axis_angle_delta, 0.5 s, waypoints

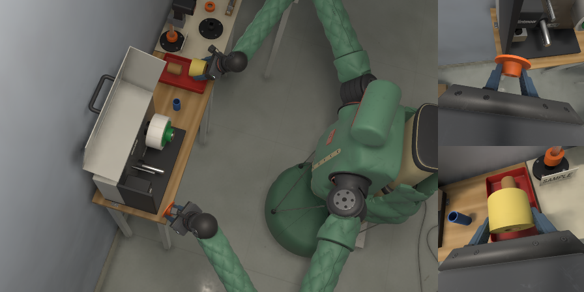R 744 -241 72, 73 -5 -68, -7 -100 0, 80. L 690 408 137, 61 -26 -74, -39 -92 0, 37. Base. Camera 538 778 1768, 3 -38 -93, -97 -22 6

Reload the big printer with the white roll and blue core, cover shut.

right position: 1.8 0.0 -4.2; rotation: -0.12 -0.12 0.99 0.8; gripper: 7.3
left position: 0.0 0.0 0.0; gripper: 2.7
base: 0.0 -0.1 0.0
